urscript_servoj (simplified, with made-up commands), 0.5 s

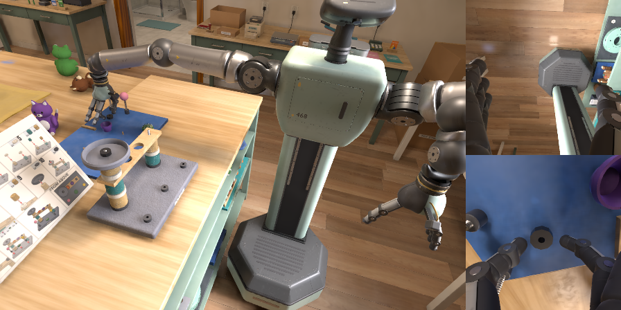R joints 10 97 -85 30 -34 63 68, 62 -916 884, 1 0 -100, 99 -14 1, 39, tips 0 -29 145, 23 101 131, 0 28 146, -23 101 131. L joints 143 49 -127 128 -74 29 -107, 415 250 1049, 0 0 -100, 0 -100 0, 126, tips 0 76 145, 23 -74 147, 0 -74 147, -23 -74 147. Torso joints 701. Base. Camera 980 -34 1611, -75 -22 -63, -33 94 7
right: servoj([0.1795, 1.6973, -1.4856, 0.5220, -0.5968, 1.1078, 1.1808])
right: rq_move(176)
right: set_thumb([0.000, -0.029, 0.145])
right: set_index([0.023, 0.101, 0.131])
right: set_middle([0.000, 0.028, 0.146])
right: set_ring([-0.023, 0.101, 0.131])
left: servoj([2.4901, 0.8480, -2.2168, 2.2400, -1.2933, 0.5034, -1.8712])
left: rq_move(0)
left: set_thumb([0.000, 0.076, 0.145])
left: set_index([0.023, -0.074, 0.147])
left: set_middle([0.000, -0.074, 0.147])
left: set_ring([-0.023, -0.074, 0.147])
set_torso([0.701])
set_base([0.000, 0.000, 0.0000])

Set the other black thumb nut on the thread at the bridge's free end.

right: servoj([0.2537, 1.6878, -1.5327, 0.5304, -0.6255, 1.0772, 1.1540])
right: set_thumb([0.000, -0.028, 0.145])
right: set_index([0.023, 0.103, 0.128])
right: set_ring([-0.023, 0.103, 0.129])
set_base([0.000, 0.000, -0.0004])
